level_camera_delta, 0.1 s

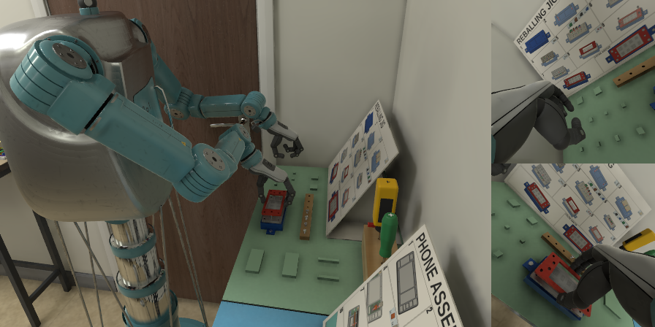R 53 569 886, 0 100 -2, 97 0 -23, 51, tips 15 14 124, 21 80 125, 5 80 125. L 112 537 1096, 1 100 -1, -100 1 -4, 8, tips 18 -31 106, 18 -64 108, 6 -43 74. Base. Camera 624, -3 45 89, 100 6 0

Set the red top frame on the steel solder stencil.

R501502499500500500485t501520497i499487498m500492499 L500500500500500500501t500501500i500500500m500500500
